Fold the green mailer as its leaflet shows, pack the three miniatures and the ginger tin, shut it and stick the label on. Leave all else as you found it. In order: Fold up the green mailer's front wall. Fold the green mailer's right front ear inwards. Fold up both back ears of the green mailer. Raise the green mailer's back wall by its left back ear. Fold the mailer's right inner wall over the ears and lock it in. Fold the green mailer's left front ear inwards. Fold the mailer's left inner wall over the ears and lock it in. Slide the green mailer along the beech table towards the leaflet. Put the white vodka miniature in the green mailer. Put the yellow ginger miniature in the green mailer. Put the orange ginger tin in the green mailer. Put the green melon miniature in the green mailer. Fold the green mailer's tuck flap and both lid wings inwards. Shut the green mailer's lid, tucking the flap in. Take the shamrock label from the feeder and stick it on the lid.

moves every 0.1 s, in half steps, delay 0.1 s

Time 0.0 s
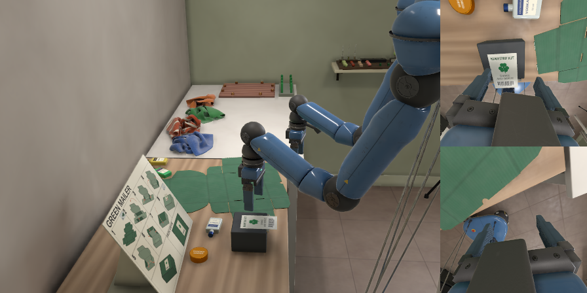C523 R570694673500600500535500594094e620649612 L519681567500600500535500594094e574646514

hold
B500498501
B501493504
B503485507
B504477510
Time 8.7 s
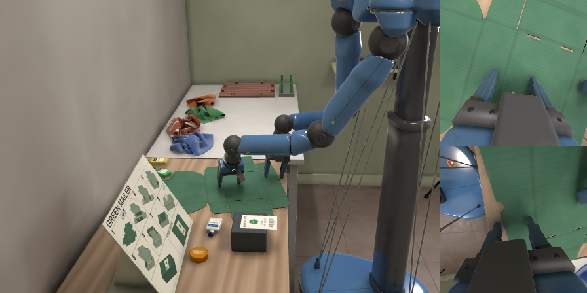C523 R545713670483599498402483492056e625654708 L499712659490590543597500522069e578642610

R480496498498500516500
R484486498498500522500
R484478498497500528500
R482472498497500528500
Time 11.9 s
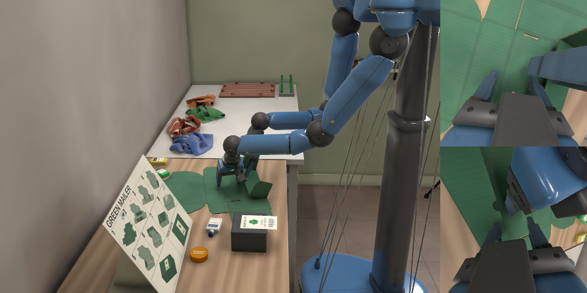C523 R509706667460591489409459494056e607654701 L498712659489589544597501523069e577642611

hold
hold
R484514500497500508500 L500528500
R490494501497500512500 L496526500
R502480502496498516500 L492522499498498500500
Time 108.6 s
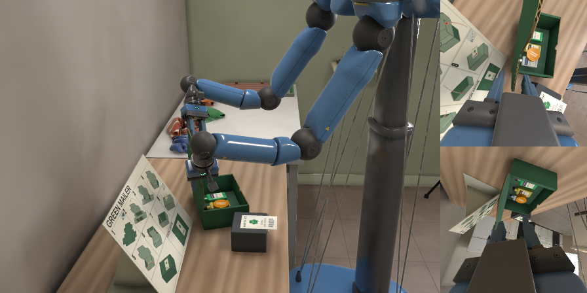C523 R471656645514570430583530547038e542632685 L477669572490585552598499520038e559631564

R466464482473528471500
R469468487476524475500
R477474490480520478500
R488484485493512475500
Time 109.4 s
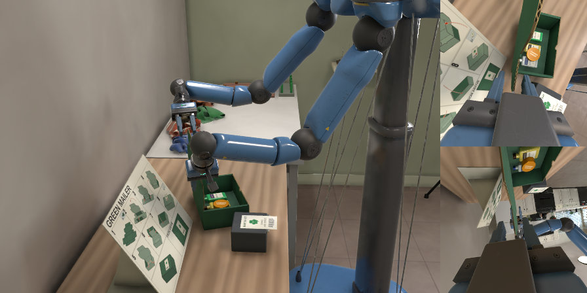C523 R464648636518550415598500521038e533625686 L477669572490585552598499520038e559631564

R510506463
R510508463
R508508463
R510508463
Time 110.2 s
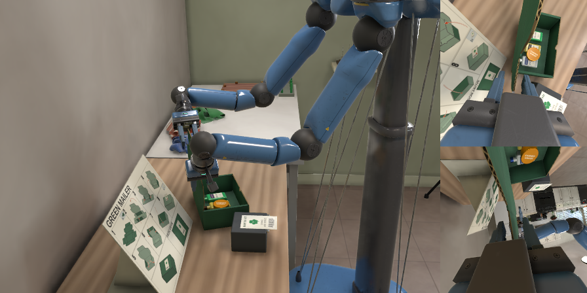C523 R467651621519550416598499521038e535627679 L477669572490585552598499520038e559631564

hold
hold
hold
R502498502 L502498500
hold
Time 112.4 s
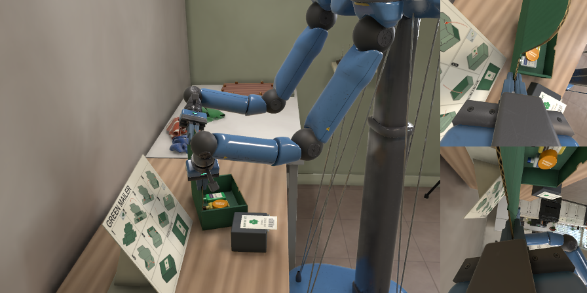C523 R469651622503548412593531519006e546634681 L478669572490585552598499521006e559631564

R508506501489500549500
R508508501489500549500
R508508503489500549500
R508508503489500549500
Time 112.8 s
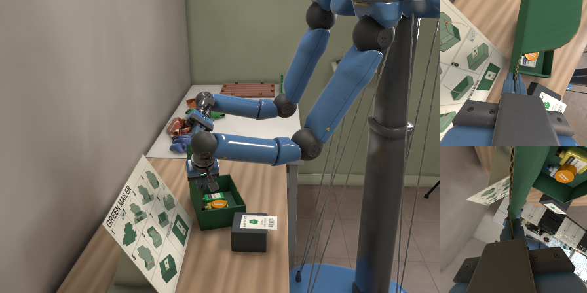C523 R471652623485537408572567516006e558639682 L477669572490585552598499521006e559631564

R506510501491500549500
R504510500491500549500
R504510500489502549500
R504510500489502549500
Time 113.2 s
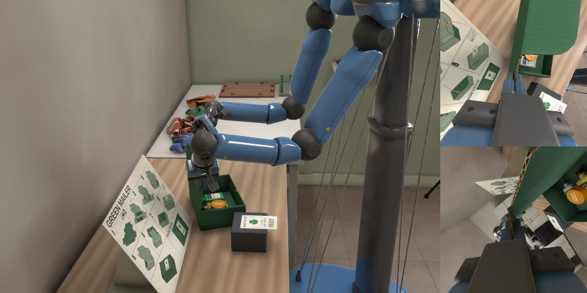C523 R472654623475522406543590509006e566642683 L477669572490585552598499521006e559631564

R502510502491500547500
R500510500491500547500
R500510500491502549500
R500510500491502549500
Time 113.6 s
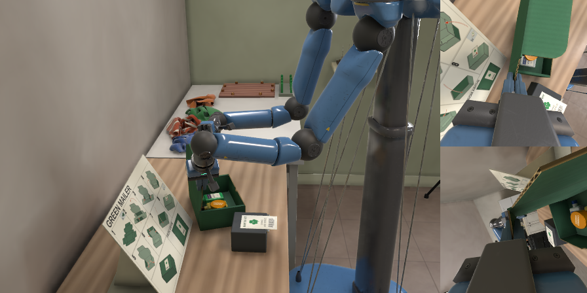C523 R473657623470504405508600502006e570643684 L477669572490585552598499521006e559631564

R500510500491502547500
R498510500491502545500
R498508500492502541500 L502498500
R498504500495502528500 L502498500500502498500
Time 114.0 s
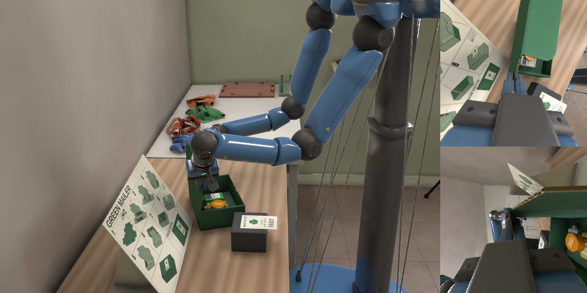C523 R473659623471486405473596494006e566642683 L477669572489585552598499521006e559631564

R498502500497502512500
R500500500500502504500
hold
hold
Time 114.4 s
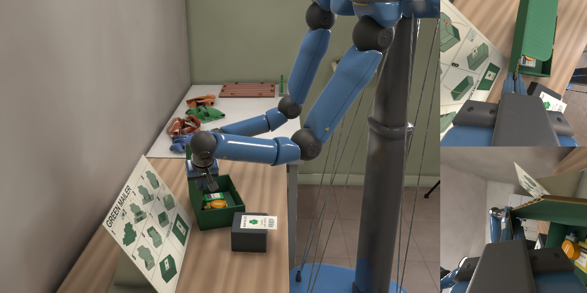C523 R473659623473482405465593493006e563641683 L477669572490585552598499521006e559631564

hold
hold
R500500498
hold
hold
R500500498500502502539
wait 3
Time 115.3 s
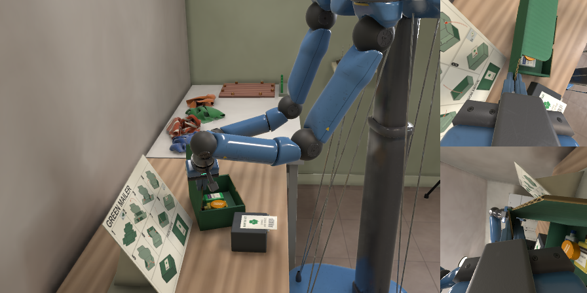C523 R473660623473482405465593493011e563641683 L477669572490585552598499521006e559631564

hold
R502500500500500500500
hold
hold
R500496502501500490500
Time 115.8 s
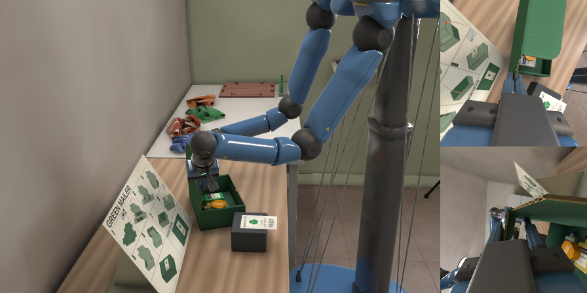C523 R473660623472482406465593493045e564642683 L478669572490585552598499520006e559631564

R502488502505500470500
R505480507508500459500
R508478515511500455500
R513480534508500463500
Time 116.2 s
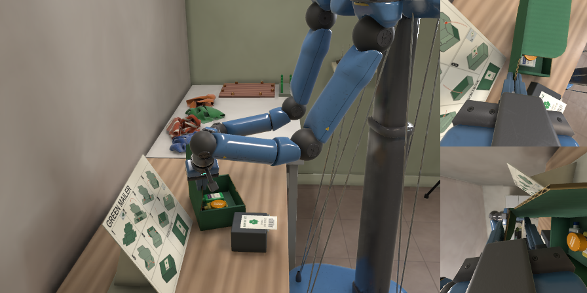C523 R473657623470492405483599497045e568643684 L477669572490585552598498520006e559631564

R518484554505500476500
R521486569503500488500
R521488571506496497500
R516490562515490514500
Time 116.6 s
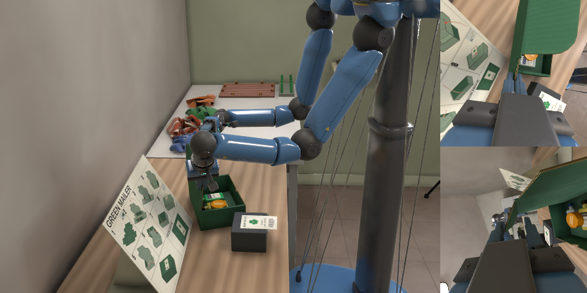C523 R477654634469503405503600502045e574644686 L478669572491585552598498520006e559631564

R507496549526480539500
R498502538534472556500
R493506529538470562500
R492508523538470562500
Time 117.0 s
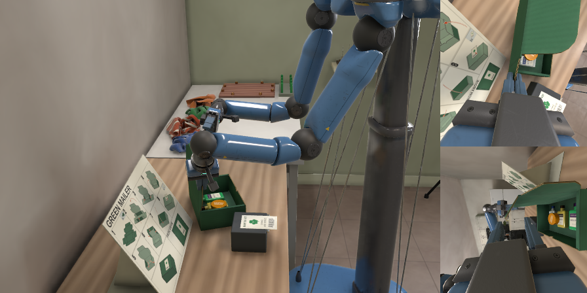C523 R479653646480514403478596519045e569643689 L478668572490585552598498521006e559631564

R492508521538470562500
R490508523537470564500
R488508523535472564500
R487508525536472562500
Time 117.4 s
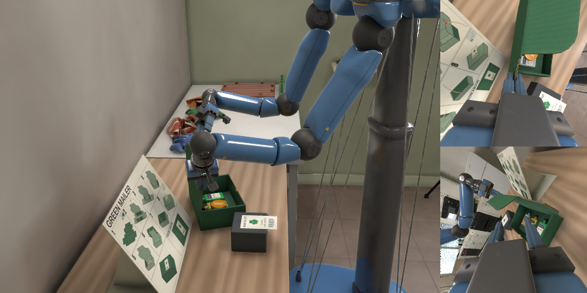C523 R476655651490535407431565532045e561640691 L477669572491585552598498520006e559631564

R487508525538472562500
R485508525538470562500
R483508524538470562500
R481508524538470562500
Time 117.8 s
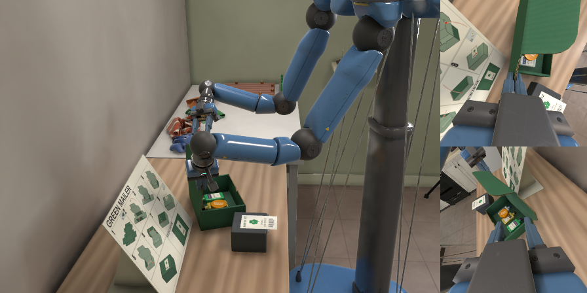C523 R473657657488555417405516525045e558639691 L477669572491585552598498520006e559631564

R480508522540468561500
R474514517541466549500
R465522508543464531500
R460530496536472500500
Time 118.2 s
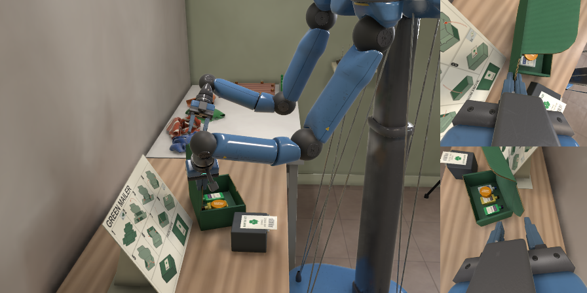C523 R468659661479571432405470498045e557639690 L478669572491585552598498520006e559631564

R466532480526486465500
R475528469515496449500
R488518461510500459500
R500510458507500475500
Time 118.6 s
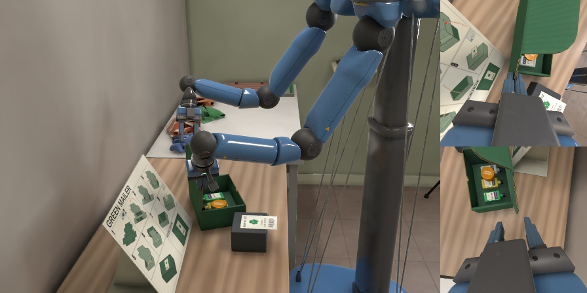C523 R461666658502584446403489479045e539629687 L477669572491585552598498520006e559631564

R509506457
R511504457
R510502459
R508502467
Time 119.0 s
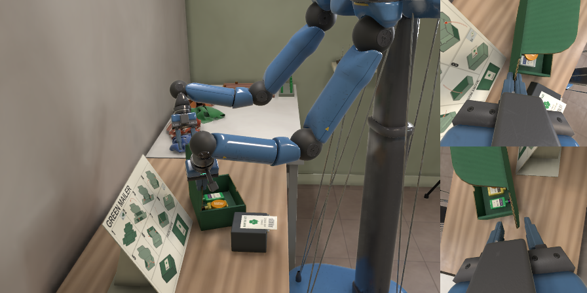C523 R461668648512585449402501479045e534626682 L477669572491585552598498520006e559631564

R504502484
hold
hold
hold
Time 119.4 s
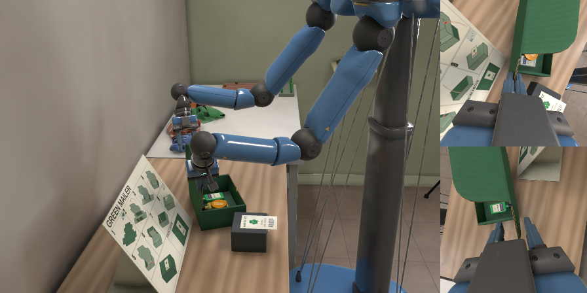C523 R462669644512585449402501479045e535627680 L478669572491585552598498520006e559631564

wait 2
R502498500
hold
R500498502
hold
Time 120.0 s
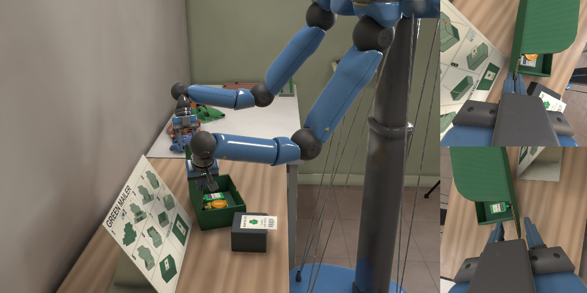C523 R463669644512585449402501479045e535627680 L477669572491585552598498520006e559631564

hold
R502500500500500500460
R502498500500500500460
R500498500500500500460
hold
R500500500500500500466
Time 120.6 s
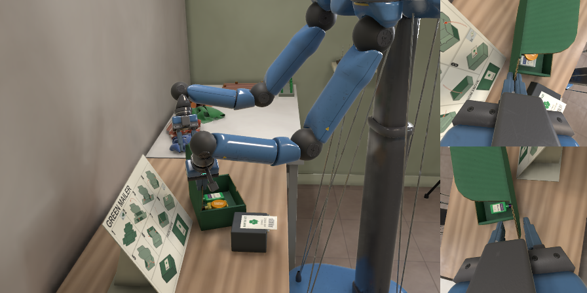C523 R462668644512585449402501479034e535627680 L478669572491585552598498520006e559631564

hold
hold
hold
hold
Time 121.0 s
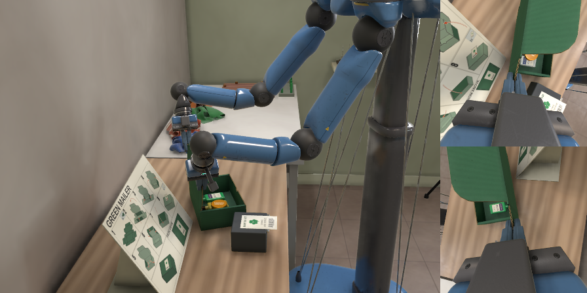C523 R462668644512585449402501479006e535627680 L477669572491585552598498520006e559631564

hold
R504500500500506500500 L502498502500492500500
R510498499500520500500 L508498503500478502500
R514500499500532500500 L512498505500468502500
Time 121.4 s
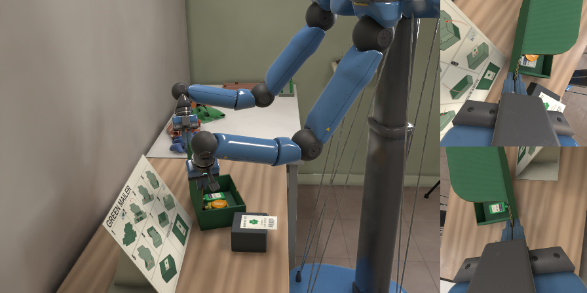C523 R462668644510585448402501481005e536627681 L478669572490585552597498523006e559632564

R516500500500538502500 L515498508500462502500
R518500498500542502500 L515498508500460502500
R518498498498542502500 L513500509500460502500
R517500496498540504500 L513500511500460504500
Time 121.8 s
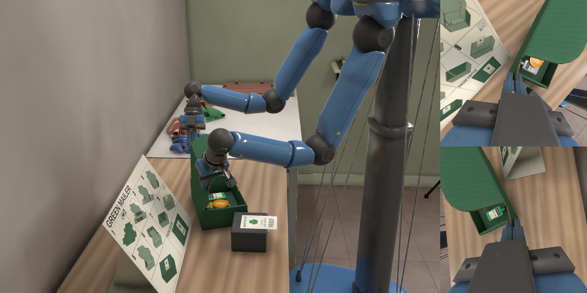C523 R465668644495585448400499509005e546634681 L480669573475585547588500548006e570637567

R515502494498540504500 L513500511500458504500
R517502494498542504500 L513500513501458506500
R519500494497542506500 L513500513501460506500
R519500494495540506500 L514500516501460506500
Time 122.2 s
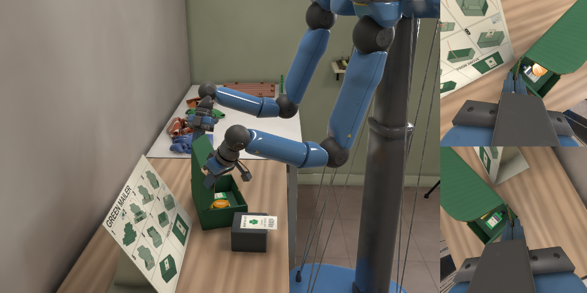C523 R469669644474584452410497543005e559640681 L483669575457583534566503576006e582642572

R519502494493540507500 L514502516501460510500
R521504492493540511500 L516504516501462512500
R523506492493538511500 L516504516503462514500
R523506492493538513500 L516504516503462514500
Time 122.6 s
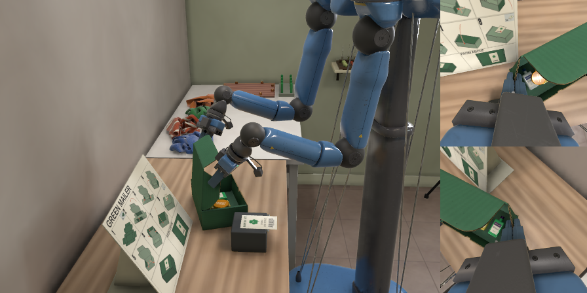C523 R473669643455579459427494568005e573644682 L487670578443580520540506591006e595645576

R521508494491538513500 L516506516502462516500
R521512492488536515500 L516508516504464519500
R521512492488536515500 L516508516504464519500
R521514492488534515500 L516510516504464521500
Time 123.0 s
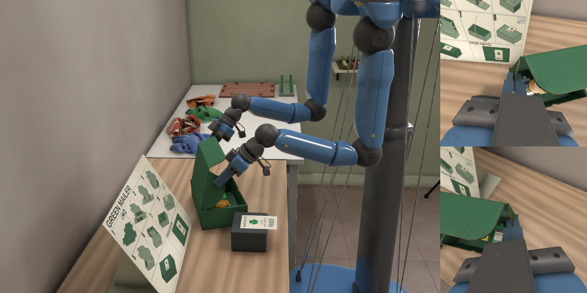C523 R478671641436571469450492586002e588646684 L491671581430571503512507599005e608646578

R523516494486532519500 L518512516505468525500
R524520497484530522500 L521516514505472529500
R526524497483526526500 L523520512505476533500
R524526499485520527500 L521520512503480532500
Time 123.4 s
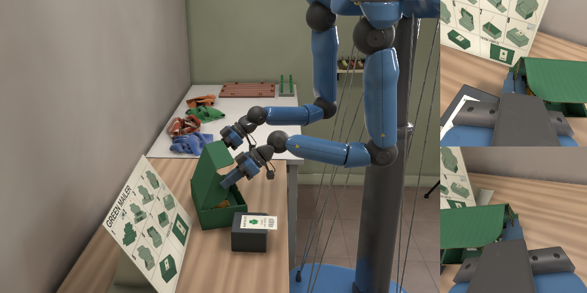C523 R482673641422558478471496595002e599645689 L494674583420559489489504599005e619645576

R522526500487512527500 L519520510503486530500
R520526502489508525500 L517520508501492530500
R516524502491506525500 L515522506499494528500
R514524501492506523500 L514520505497496526500
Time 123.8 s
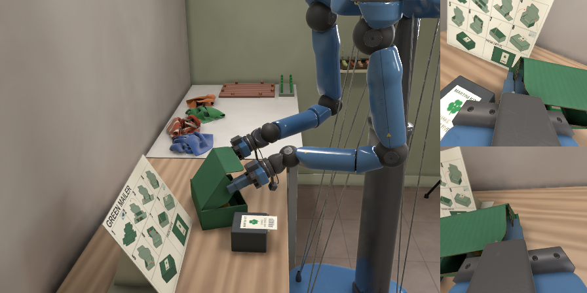C523 R487679640408536482482502598002e606644695 L499679586409536479477498597005e626643571

R514524501494504521500 L512520503497498524500
R512524503496502522500 L512520501497498524500
R512526503495502524500 L512522501497498526500
R512524501494502523500 L512520501495498526500
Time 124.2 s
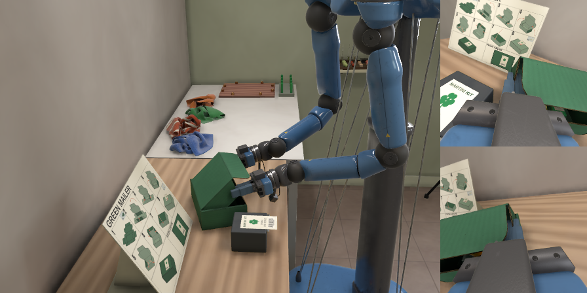C523 R490684641403518482483503598002e606644697 L501684587404518478477497597002e625643570

R506514501494502515500 L506512501498498516500
L502502500
R500500500500500500500
L500498500500500502500
